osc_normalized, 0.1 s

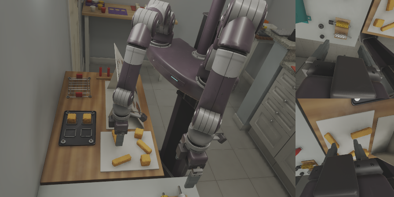R 416 99 100, 0 -2 -100, -38 -93 1, 54. L 344 405 226, -1 0 -100, -40 -92 1, 94. Base. Camera 753 642 822, -51 -61 -61, -83 54 15

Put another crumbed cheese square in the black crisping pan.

[-0.082, 0.118, 0.000, 0.002, 0.003, 0.005, -0.15, 0.000, 0.000, 0.000, 0.000, 0.000, 0.000, -1.00, 0.000, 0.000, 0.000]
